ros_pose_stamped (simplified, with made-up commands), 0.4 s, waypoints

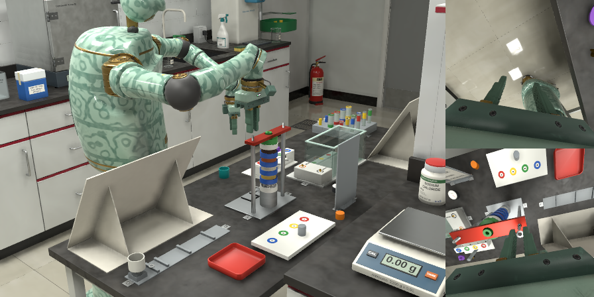R 452 -256 297, 0 0 -100, -65 -76 0, 15. L 393 404 73, 1 0 -100, 15 -99 0, 55. Base. Camera 399 -1765 794, -2 94 -35, 100 2 -3
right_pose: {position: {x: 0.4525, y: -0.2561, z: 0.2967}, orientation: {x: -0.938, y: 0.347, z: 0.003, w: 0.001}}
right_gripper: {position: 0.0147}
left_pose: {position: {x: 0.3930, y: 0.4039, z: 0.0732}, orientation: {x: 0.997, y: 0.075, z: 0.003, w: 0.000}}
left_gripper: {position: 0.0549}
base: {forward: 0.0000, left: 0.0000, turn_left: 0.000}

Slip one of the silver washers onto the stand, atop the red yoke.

right_pose: {position: {x: 0.4537, y: -0.2560, z: 0.2928}, orientation: {x: -0.938, y: 0.347, z: 0.000, w: 0.002}}
right_gripper: {position: 0.0003}
left_pose: {position: {x: 0.3928, y: 0.4038, z: 0.0733}, orientation: {x: 0.997, y: 0.075, z: 0.003, w: 0.001}}
